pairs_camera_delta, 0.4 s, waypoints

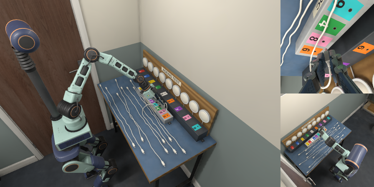R 167 89 1273, 63 68 36, 30 -64 70, 11. Base. Camera 1024, -4 -75 -66

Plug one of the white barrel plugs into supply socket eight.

position x=+0 y=+6 z=+3 rotation rx=+0.6 ry=+0.2 rz=+0.3 grip=-11 | base forward=+0 left=+0 turn_left=+0.0
